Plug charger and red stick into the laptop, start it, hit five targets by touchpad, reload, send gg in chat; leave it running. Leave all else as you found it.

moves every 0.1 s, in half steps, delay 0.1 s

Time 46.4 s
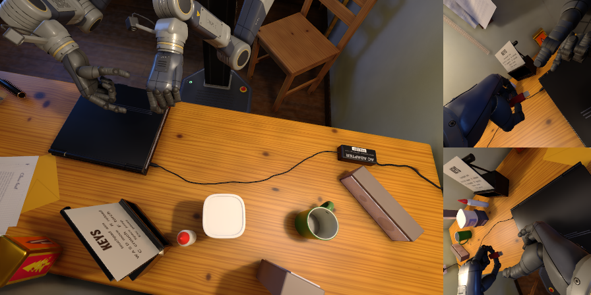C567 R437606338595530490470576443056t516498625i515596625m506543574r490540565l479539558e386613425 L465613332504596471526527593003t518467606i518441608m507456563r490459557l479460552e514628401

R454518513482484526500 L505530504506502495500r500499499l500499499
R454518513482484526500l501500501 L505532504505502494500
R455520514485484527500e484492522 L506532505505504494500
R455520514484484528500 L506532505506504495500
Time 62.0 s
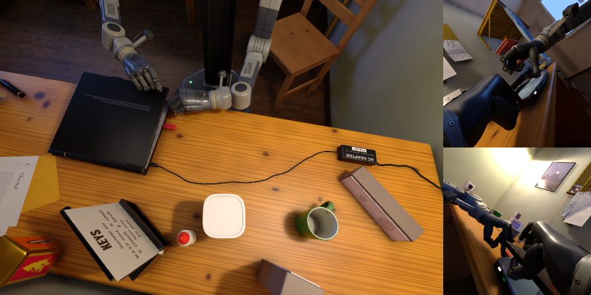C567 R452634360544570444544429445027t516518606i516576608m506544574r490540566l478540559e390626473 L461645354425565489565576509000t521456580i517449625m506457574r490460566l478461560e541648428

Rt499501499e551542506 Li502509497
Re555542503 Li501510496
Rt499500499e558538500 Li501511496
Li501512496
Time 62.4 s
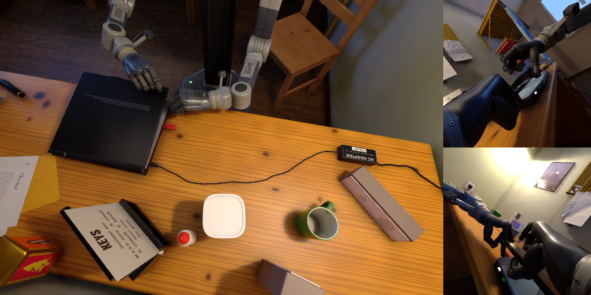C567 R452634361544570444544429445026t516519606i516576608m506544574r490540566l478540559e402636475 L461645353425565489565576509000t521456580i517449626m506457574r490460566l478461560e541648428

Re512508499 L496520501i502511496
Li502513495
Rt499500499
hold
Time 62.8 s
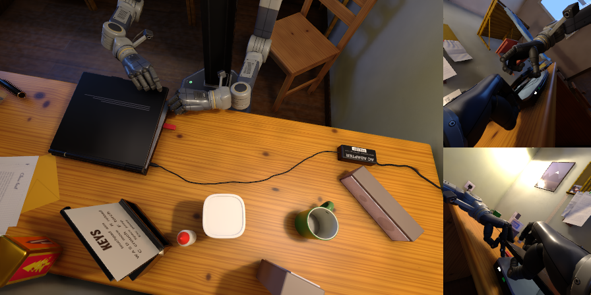C567 R452634361544571444544429445027t516518606i516576608m506544574r490540566l478540559e408639475 L460645353425565489565576509000t521456580i517450625m506457574r490460566l478461560e541648428

R500494500 Li502512496
R499470496t499499499
R495438491
R494420482t498500499 Li502513495
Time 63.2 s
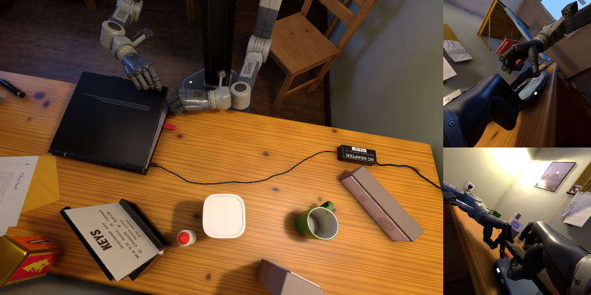C567 R452632360544571445544429445028t516517606i516576608m506544574r490540566l478540559e406639473 L460645353425565489565576509000t521456580i517450625m506456574r490460566l478461560e541648428

R492412473e433464440
R490412465500504500500t498501499e427452432 Li503514494
R490414457500508500500 Li502514495
R486418450501514502500 Li502514494
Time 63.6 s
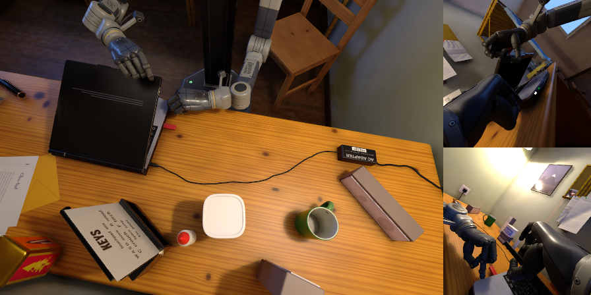C567 R451616356544571445544430444029t517516607i516576608m506544574r490540566l478540559e393631461 L460645353425565489565576509000t521456580i517450625m506457574r490460566l478461560e541648428

R484422444502520503500t498502498 Li500516493
R484428437502522503500 Li503516494
R482434431501522502500t497502498
R481440429501524502500
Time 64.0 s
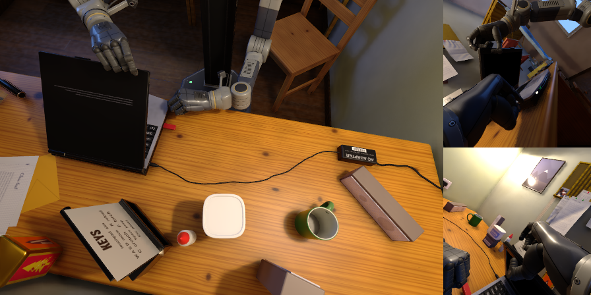C567 R448597343535573441537431438028t517517606i516576608m506544574r490540566l478540559e384619443 L461645352425565488564576509000t521456580i521449626m506456574r490460566l478461560e541648428

R480444425504524502500t497501499e496446422 Li502516493
R478450419504524502500e501440423 Li503516493
R478456416504524502500e507450431 Li503517493
R478464416504524502500e517454434
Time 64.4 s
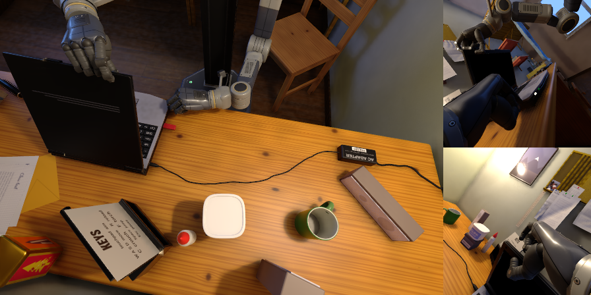C567 R443584326524574437526433431027t516518606i516576608m506544574r490540566l478540559e383607426 L460645354425565489564576509000t521456580i517451625m506457574r490460566l478461560e541648428

R477470414501522502500e522456437
R477476412501522502500e527460441 Li503515494
R477484412504522502500e533462441
R479490410504522502500e538464445
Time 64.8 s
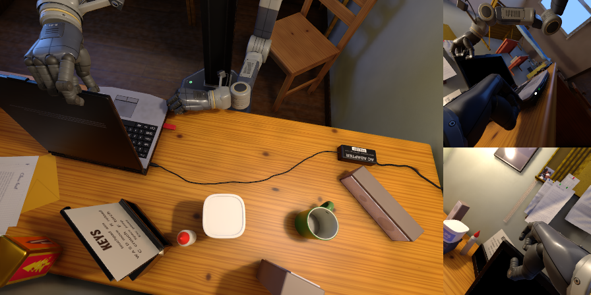C567 R438577307512576436514435425027t516518606i516576608m506544574r490540566l478540559e387597412 L460645354425565489565576509000t521456580i517452625m506457574r490460566l478461560e541648428

R476496410503524500500e542470450
R476504410503524500500e546470452
R478508413501522502500e549470455
R482510431501516502500
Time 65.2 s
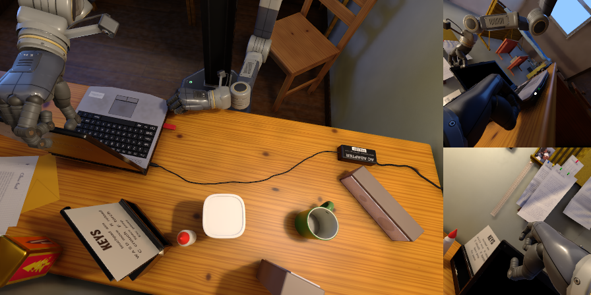C567 R433576288501578438501438422027t515518606i516576608m506544574r490540566l478540559e397590400 L460645354425565489565576509000t521456580i517452625m506457574r490460566l478461560e541648428

R489508456500508500500t499501499 L500520500
R496498498503502500500 L500512500
R504488538507498499500 L501502502
R511484570510496500500 L506488501i503514494
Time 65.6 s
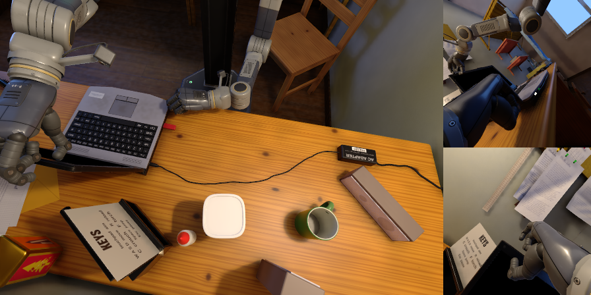C567 R430578278496580439495439421027t515518606i516576608m506544574r490540566l478540559e403586395 L460645354425565489565576509000t521456580i517452624m506457574r490460566l478461560e541648428

R515488587511496501500t501499501e462506529 L508476501502498496500i503513494
R500504591511496501500e455510537 L507460499510490500500i500502499
R482526587512496499500 L504456499521482501500i499497501
R462546572512496499500t501499500 L504458495527478502500
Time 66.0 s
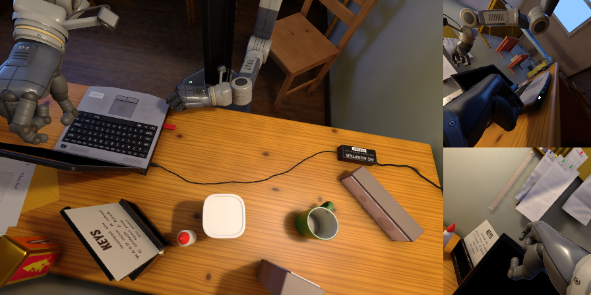C567 R431576295497584445498445417027t515518606i516576608m506544574r490540566l478540559e394588401 L461640353427567489566574514000t520457581i519462621m506456574r490460566l478461560e541648428

R451560558513496500500 L506460488530476502500i499496502
R448566550513496500500 L509464483530476502500i499494502
R447566549510496500500e470538559 L512464480528476504500i499495502
R446564547510496500500 L514466479528476504500
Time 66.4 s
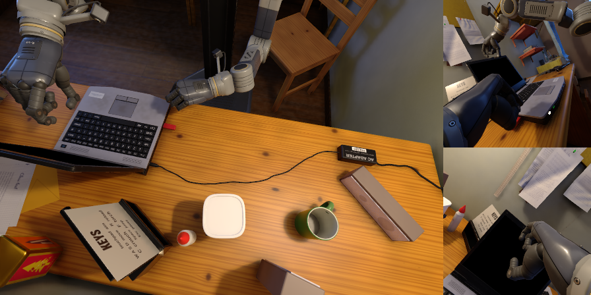C567 R421588309499588452500452412028t516517606i516576608m506544574r490540566l478540559e386597413 L462631351427568491560569541000t521456580i518456623m506456574r490460566l478461560e541648428

R446564547513496500500 L514468476528476504500
R447564546513496500500 L514468476530476502500
R447564546510496500500 L514468476528476501500
R446564547510496500500 L514468476528476501500
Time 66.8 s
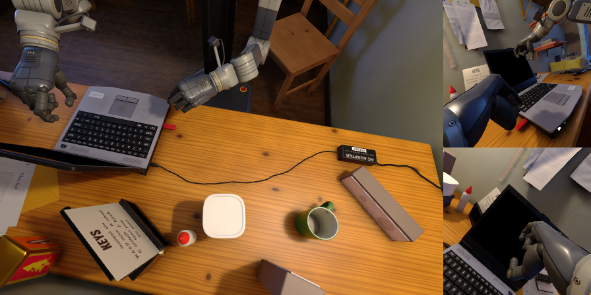C567 R409603319500591459502459409028t516517606i516576608m506544574r490540566l478540559e381606427 L465624345427568493549558565000t521456580i517452625m506457574r490460566l478461560e539647425

R447562546510496500500e493526556 L514468476528476504500
R453554541510496500500 L514468476528476504500
R461546535511498501500 L516468478530476502500
R478528520 L514474482530476502500
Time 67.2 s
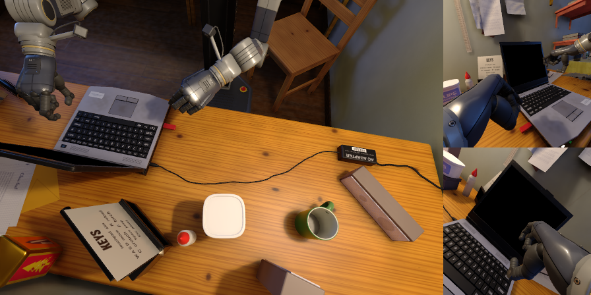C567 R397616329502594466505466406028t516517606i516576608m506544574r490540566l478540559e380612439 L468617340427569495534543584000t521456580i517452625m506457574r490460566l478461560e536645419

R493508508503500500500 L510482487527476502500
R501498502 L507490492517484502500
hold
hold
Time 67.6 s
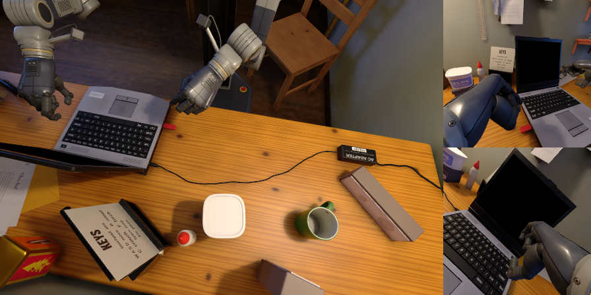C567 R394620332502595469505469405028t516517606i516576608m506544574r490540566l478540559e380614442 L470613336427568496519526595000t521456580i517452625m506457574r490460566l478461560e532643413

hold
hold
Rt503501501i500502501m500500501
Rt524514504i500517506m500501515r500500502l500500501
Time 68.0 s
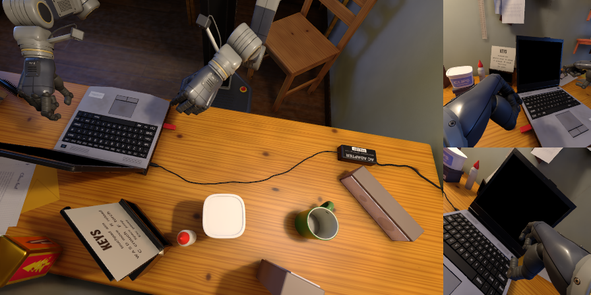C567 R394620332502595469505469405028t516517606i516576608m506544574r490540566l478540559e380613442 L470613336427568496519526595000t521456580i517452625m506457574r490460566l478461560e532642413

Rt544533498i501542505m498524543r498507531l500499514
Rt549553485i505553496m497576546r494546554l494518539
Rt529562470i507548483m499606512r489590537l484561539
Rt498558467i509524487m501586485r492594504l481581512
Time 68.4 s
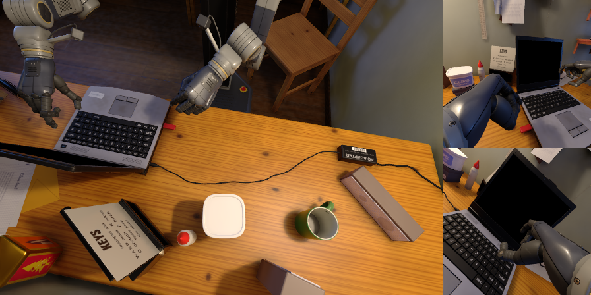C567 R394620332501595469505469405027t549536610i516605615m505552605r491540584l479538567e380613442 L470613336427568496519526595000t521456580i517452625m506457574r490460566l478461560e532643413

Rt486538476i507511490r498563479l485565488
Rt492515488i503499501m500506495r501514492l496521490
Rt497496504i495480516m499479515r501496503l499503497
Rt495479514i491448529m499431519r503459518l501485509
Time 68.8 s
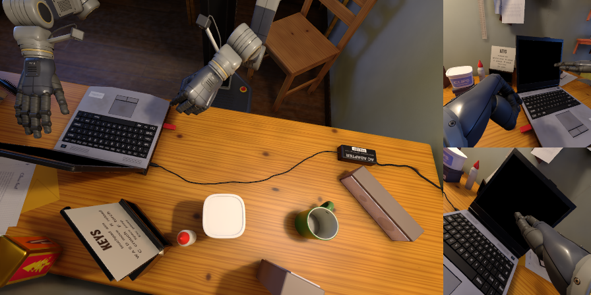C567 R394620332502595469505469405029t561602573i526641599m504651604r481640603l460618590e380613442 L470613336427568496519526595000t521456580i517452625m506457574r490460566l478461560e532643413

Rt483465515i492419523m501402486r507418499l510446508
Rt470456504i497429509m503419457r508413464l517425482
Rt469461494i500454498m502460455r506444447l514440461
Rt479477494l510475464
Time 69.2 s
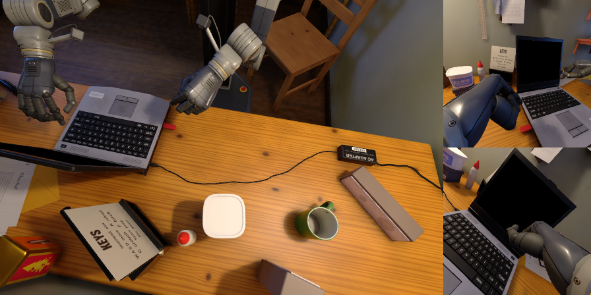C567 R394620332501595469505469405000t544570588i516566628m505553601r488557607l467563600e380613442 L470613336427568496519526595000t521456580i517452625m506457574r490460566l478461560e532643413

Rt489488498i501491497m500498493l504497484
Rt495497498i500497499m500500495r500500496l501500494
R494510492t497498498i500501500r500500498
R476538476i500502501
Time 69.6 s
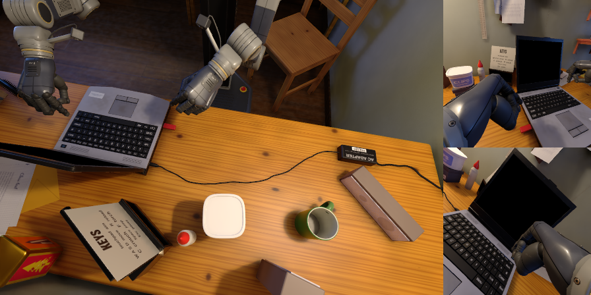C567 R394620332502595469505469405000t523546583i517547624m506543577r490540567l478538563e380613442 L470613336427568496519526595000t521456580i517452625m506457574r490460566l478461560e532643413

R462558464t499499499i500499500
R457564460l500500499
R458562462i500499500e508502478 L501498502
R463556465
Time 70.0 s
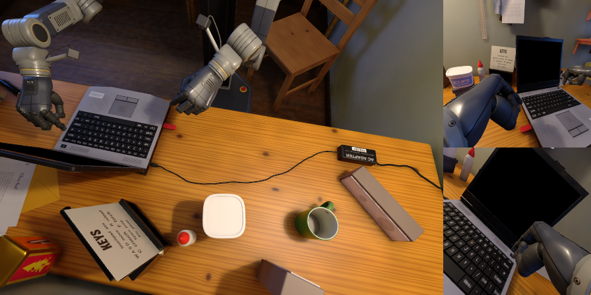C567 R386631325502595469505469405000t521545581i517548624m506544574r490540566l478538560e382616439 L470613336427568496519526595000t521456580i517452625m506457574r490460566l478461560e532643413

R472546474
R489538489
R499526498
R502512503
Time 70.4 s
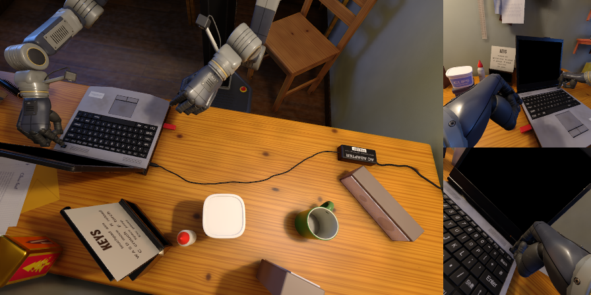C567 R380643319502595469505469405000t521544581i517547624m506544574r490540566l478538560e384617435 L470613336427568496519526595000t521456580i517452625m506457574r490460566l478461560e532642413

R502502503
R501488502
R518478507502498499500
R554474521500494500500
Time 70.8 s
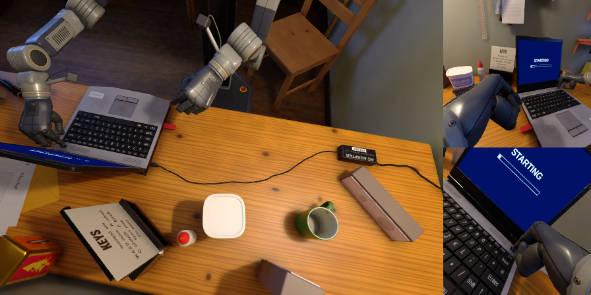C567 R380643319501595469505469405000t521544581i517548624m506544574r490540566l478538560e384617435 L470613336427568496519526595000t521456580i517452625m506457574r490460566l478461560e532642413

R581480533500490500500e502512522
R588484535500490500500e503514520
R587486534500490500500e507516515
R589486533500488500500e509516511
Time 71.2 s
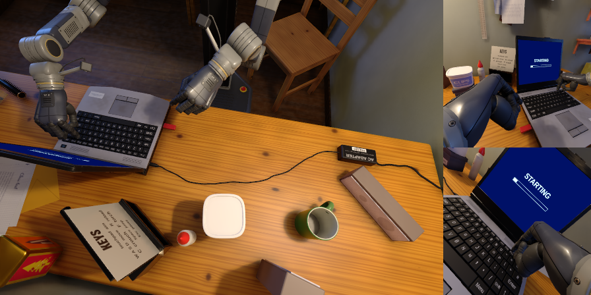C567 R392639323503595469510469405000t521544581i517547624m506544574r490540566l478538560e385619439 L470613336427568496519526595000t521456580i517452625m506457574r490460566l478461560e532642413

R579486530500488500500
R561490523500490500500
R539494515500492500500
R519498508
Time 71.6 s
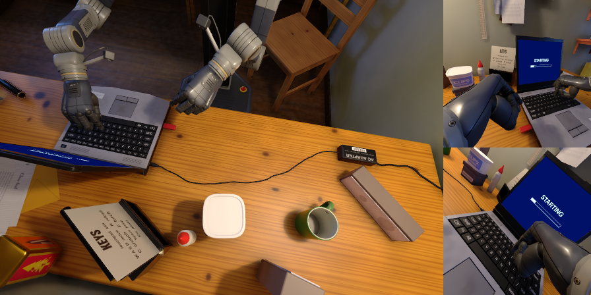C567 R411636330506595469519469407000t521544581i517547624m506544574r490540566l478538560e387623441 L470613336427568496519526595000t521456580i517452625m506457574r490460566l478461560e532643413

hold
hold
hold
hold
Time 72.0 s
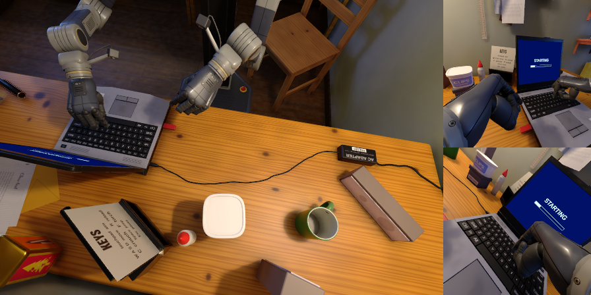C567 R414636331506595469520469407000t521544581i517547624m506544574r490540566l478538560e387623441 L470613336427568496519526595000t521456580i517452625m506457574r490460566l478461560e532643413

hold
Lt500499506i499493502m500500503
Lt499506527i499475504m499497519r500502511l501501504
Lt496529542i500459503m498476541r499490538l501501523
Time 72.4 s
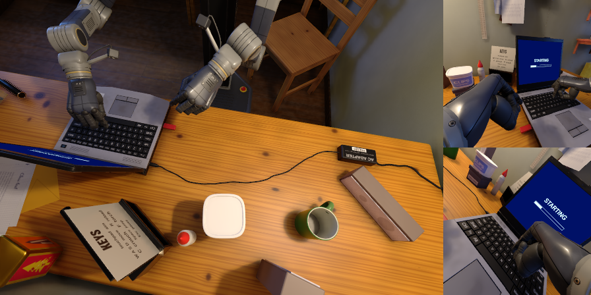C567 R414636331506595469520469407000t521544581i517547624m506544574r490540566l478538560e387623441 L470613336427568496519526595000t521456581i517451625m506457575r490460566l478461560e532643413

Lt495548536i504453498m498454544r498462553l497479545
Lt496550517i504463496m499442531r498435542l492445542
Lt498530502i502478495m500465512r499443518l493436519
Lt500513498i502489497m500481501r499472502l497457499
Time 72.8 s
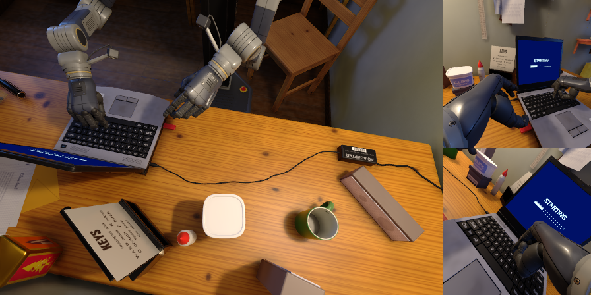C567 R414636331506595469520469407000t521544581i517547624m506544574r490540566l478538560e387623441 L470613336427568496519526595072t516498625i519405627m504416624r488427621l474443606e532643413

Lt500505499m500492499r500488498l501481493
Lr500495499
Lm500496500l501496498
hold
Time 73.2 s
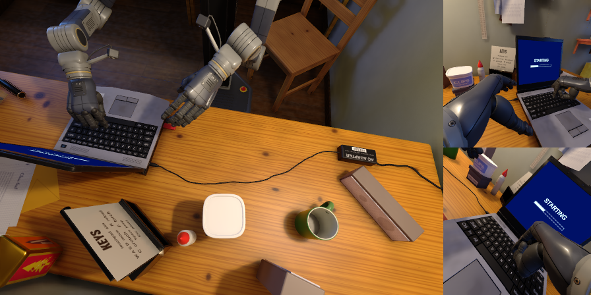C567 R414636331506595469520469407000t521544581i517547624m506544574r490540566l478538560e387623441 L470613336427568496519526595096t515512623i521395624m504396625r488396622l472398604e532643413

hold
hold
hold
hold
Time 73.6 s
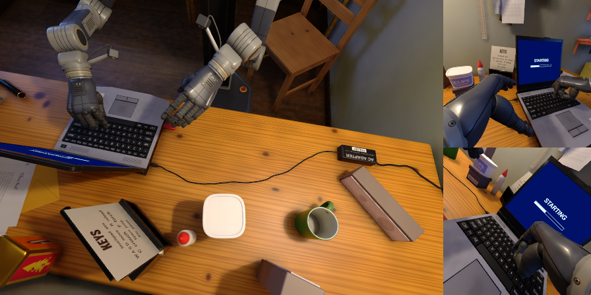C567 R414636331506595469520469407000t521544581i517547624m506544574r490540566l478538560e387623441 L470613336427568496519526595096t515512623i521394624m504394625r488393621l472395602e532643413

hold
hold
hold
hold
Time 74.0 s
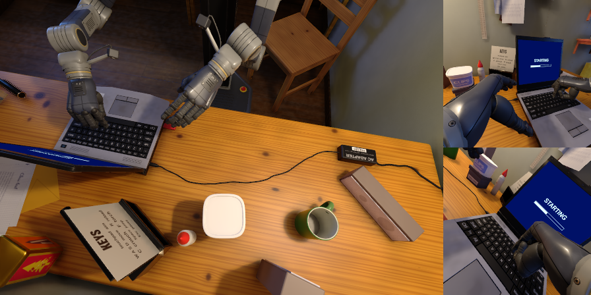C567 R414636331507595469520469407000t521544581i517547624m506544574r490540566l478538560e387623441 L470613336427568496519526595096t515512623i521394624m504394625r488393621l472395602e532643413

hold
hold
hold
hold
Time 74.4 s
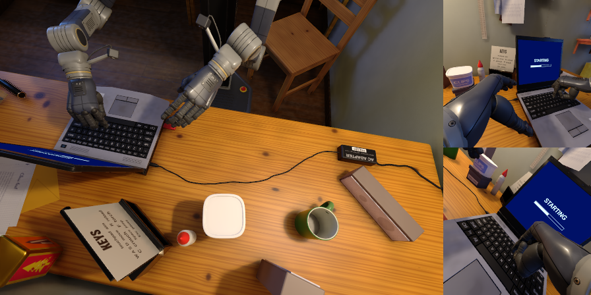C567 R414636331507595469520469407000t521544581i517547624m506544574r490540566l478538560e387623441 L470613336427568496519526595096t515512623i521394624m504394625r488393621l472395602e532643413

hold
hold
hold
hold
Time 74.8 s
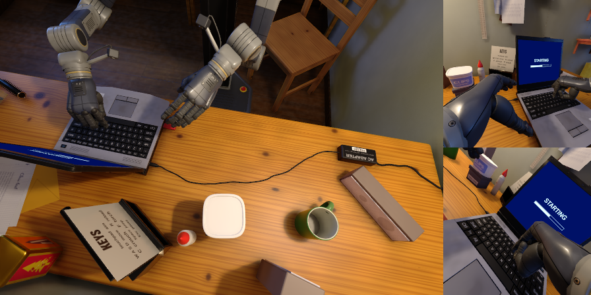C567 R414636331506595469520469407000t521544581i517547624m506544574r490540566l478538560e387623441 L470613336427568496519526595096t515512623i521394624m504394625r488393621l472395602e532643413

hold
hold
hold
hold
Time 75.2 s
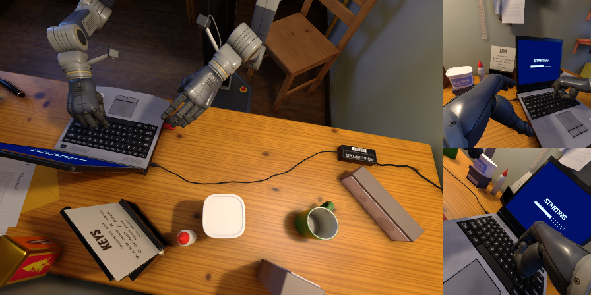C567 R414636331507595469520469407000t521544581i517547624m506544574r490540566l478538560e387623441 L470613336427568496519526595096t515512623i521394624m504394625r488393621l472395602e532643413

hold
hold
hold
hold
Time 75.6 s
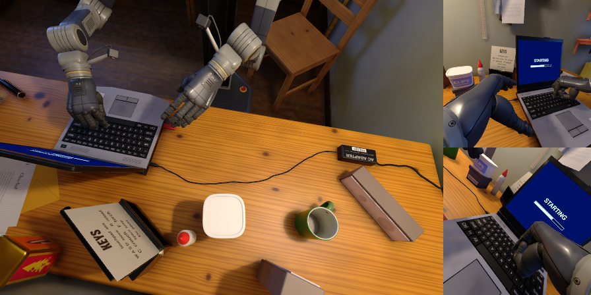C567 R414636331506595469520469407000t521544581i517547624m506544574r490540566l478538560e387623441 L470613336427568496519526595096t515512623i521394624m504394625r488393621l472395602e532643413

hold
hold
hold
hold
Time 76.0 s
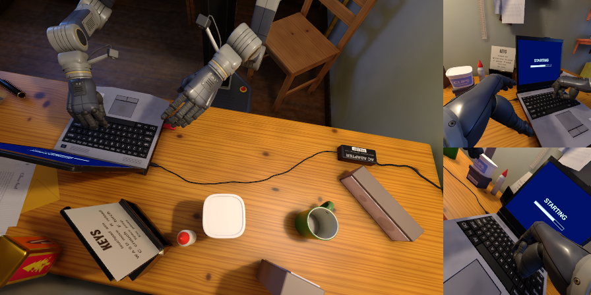C567 R414636331507595469520469407000t521544581i517547624m506544574r490540566l478538560e387623441 L470613336427568496519526595096t515512623i521394624m504394625r488393621l472395602e532643413

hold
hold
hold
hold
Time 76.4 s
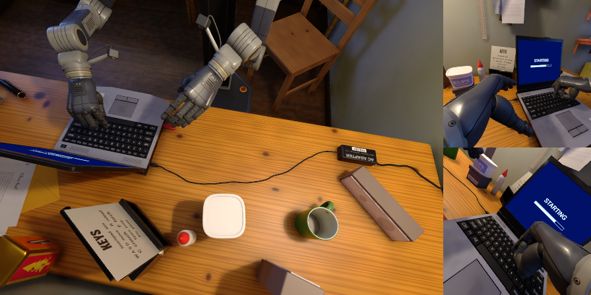C567 R414636331506595469520469407000t521544581i517547624m506544574r490540566l478538560e387623441 L470613336427568496519526595096t515512623i521394624m504394625r488393621l472395602e532643413

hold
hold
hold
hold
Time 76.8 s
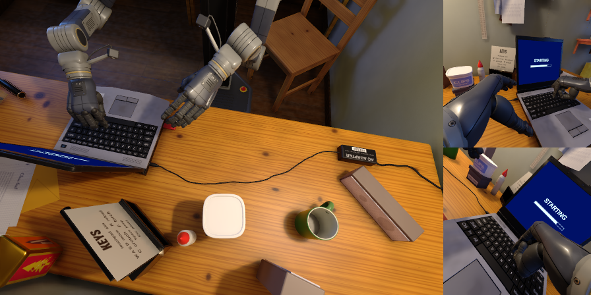C567 R414636331506595469520469407000t521544581i517547624m506544574r490540566l478538560e387623441 L470613336427568496519526595096t515512623i521394624m504394625r488393621l472395602e532643413

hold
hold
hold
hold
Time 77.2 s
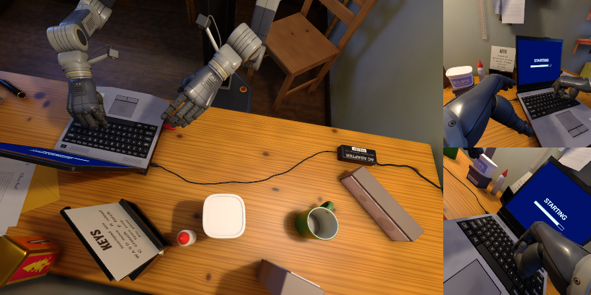C567 R414636331506595469520469407000t521544581i517547624m506544574r490540566l478538560e387623441 L470613336427568496519526595096t515512623i521394624m504394625r488393621l472395602e532643413

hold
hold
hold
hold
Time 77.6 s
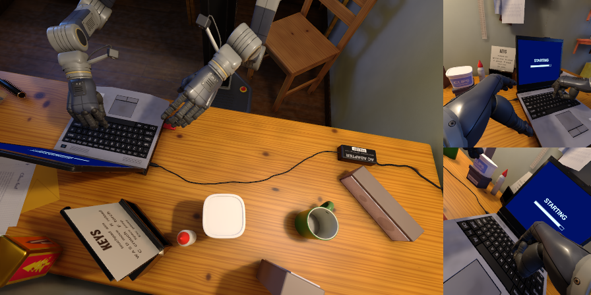C567 R414636331506595469520469407000t521544581i517547624m506544574r490540566l478538560e387623441 L470613336427568496519526595096t515512623i521394624m504394625r488393621l472395602e532643413

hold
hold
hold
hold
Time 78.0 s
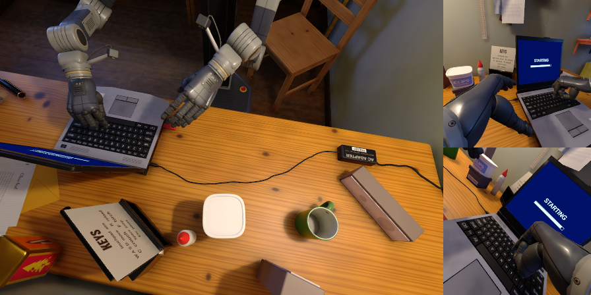C567 R414636331506595469520469407000t521544581i517547624m506544574r490540566l478538560e387623441 L470613336427568496519526595096t515512623i521394624m504394625r488393621l472395602e532643413

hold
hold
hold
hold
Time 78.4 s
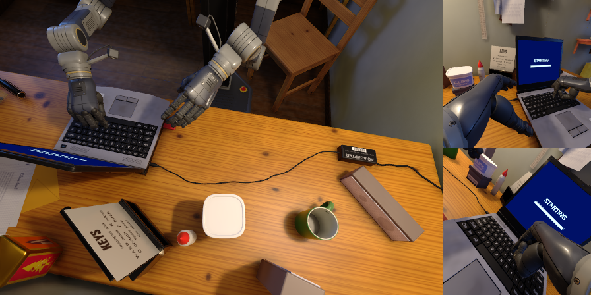C567 R414636331506595469520469407000t521544581i517547624m506544574r490540566l478538560e387623441 L470613336427568496519526595096t515512623i521394624m504394625r488393621l472395602e532643413

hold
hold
R531502481500496500500
R559506462500492500500
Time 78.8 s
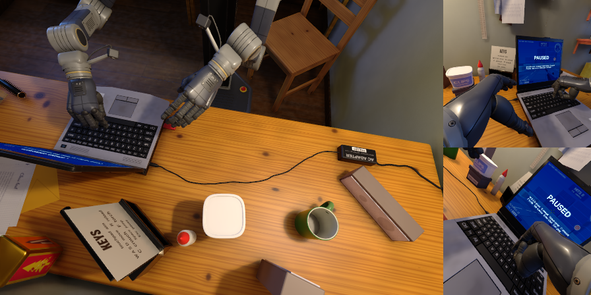C567 R414636331506595469520469407000t521544581i517547624m506544574r490540566l478538560e387623441 L470613336427568496519526595096t515512623i521394624m504394625r488393621l472395602e532643413

R569510455501490502500e510486444
R567510456500490500500e513486445
R568508457500492500500e520488447
R567508459498492501500e522488447
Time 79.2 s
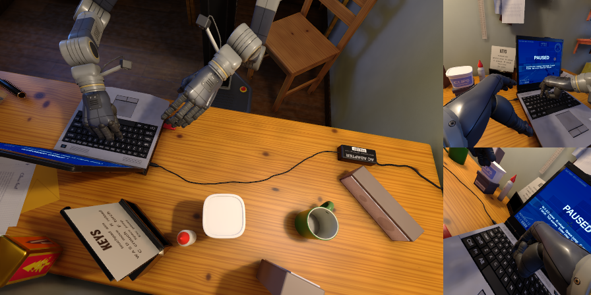C567 R427638322509595471527470409000t521544581i517547624m506544574r490540566l478538560e389620430 L470613336427568496519526595096t515512623i521394624m504394625r488393621l472395602e532643413

R561508461498492501500
R553510467499492498500
R531518481499494498500
R509526495
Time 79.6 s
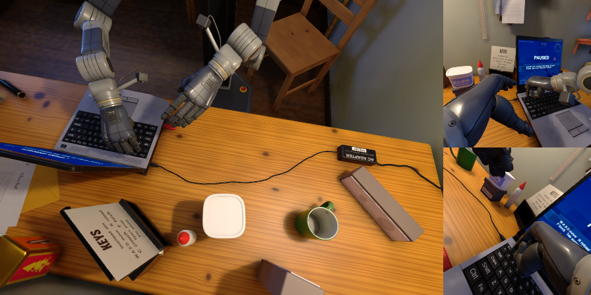C567 R439640313510595471532470410000t521544581i517547624m506544574r490540566l478538560e394618419 L470613336427568496519526595096t515512623i521394624m504394625r488393621l472395602e532642413

R502520503
R501506504
R500490503
R499476506501502502500
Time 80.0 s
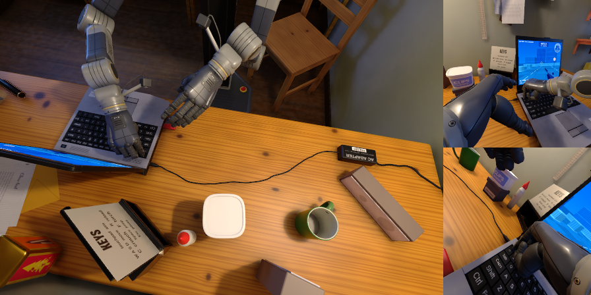C567 R441644312511595471533469411000t521544581i517548625m506544574r490540566l478538560e396620419 L470613337427568496519526595096t515512623i521394624m504394625r488393621l472395602e532642413

R488476524500508500500
R474484551500512500500e483516543
R461492573500514500500e480526566
R455494588500516500500
